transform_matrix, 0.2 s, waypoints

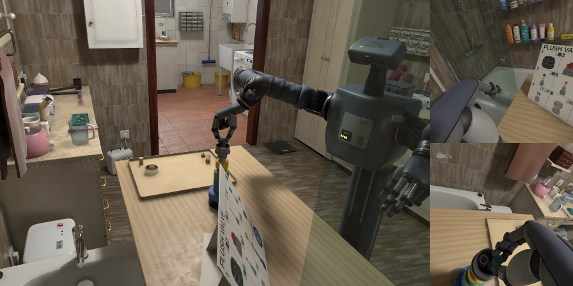R 588 -219 264, 16 14 -98, 67 -74 0, 7, tips 15 36 124, 24 58 126, 6 58 126, -10 42 56, -22 42 51. L 528 342 292, 41 -26 -88, -83 -51 -23, 96, tips 15 13 123, 24 -105 124, 6 -106 125, -10 -40 66, -21 -39 59. Base. Camera 1275 635 727, -55 -73 -40, -81 59 4
right matrix: 0.727 0.668 0.158 0.588 0.654 -0.744 0.136 -0.219 0.208 0.004 -0.978 0.264; gripper: 0.007; thumb: 0.015 0.036 0.124; index: 0.024 0.058 0.126; middle: 0.006 0.058 0.126; ring: -0.010 0.042 0.056; little: -0.022 0.042 0.051
left matrix: 0.385 -0.828 0.407 0.528 -0.820 -0.509 -0.261 0.342 0.424 -0.233 -0.875 0.292; gripper: 0.096; thumb: 0.015 0.013 0.123; index: 0.024 -0.105 0.124; middle: 0.006 -0.106 0.125; ring: -0.010 -0.040 0.066; little: -0.021 -0.039 0.059
base: 0.000 0.000 0.000

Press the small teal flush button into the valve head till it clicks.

right matrix: 0.728 0.669 0.152 0.588 0.655 -0.744 0.136 -0.219 0.204 0.000 -0.979 0.256; gripper: 0.000; thumb: 0.018 0.061 0.114; index: 0.021 0.044 0.120; middle: 0.006 0.045 0.119; ring: -0.010 0.043 0.056; little: -0.021 0.041 0.052
left matrix: 0.385 -0.829 0.406 0.529 -0.820 -0.509 -0.261 0.341 0.423 -0.233 -0.876 0.291; index: 0.024 -0.105 0.125; ring: -0.010 -0.041 0.065
